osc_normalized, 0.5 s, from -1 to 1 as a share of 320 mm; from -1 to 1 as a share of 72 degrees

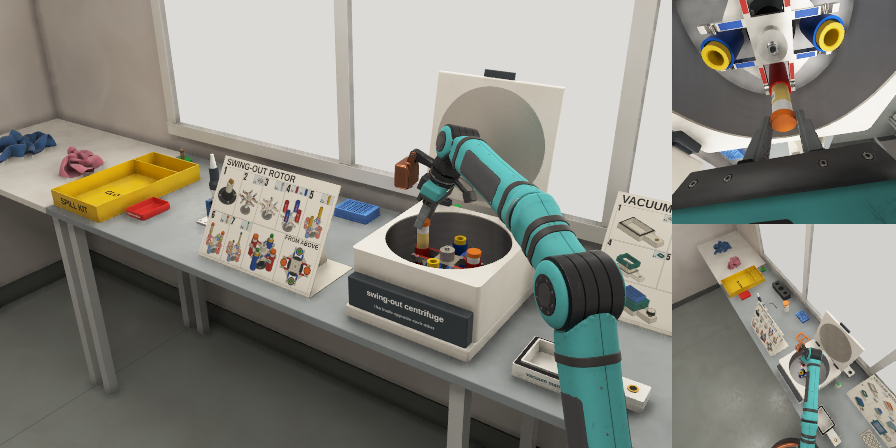R 458 764 1031, -11 34 -93, -96 -26 2, 33. Base. Camera -731 -217 1773, 61 66 -44, 73 -69 -3

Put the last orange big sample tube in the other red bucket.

[0.001, 0.000, -0.105, 0.000, 0.000, 0.000, 0.47, 0.000, 0.000, 0.000]
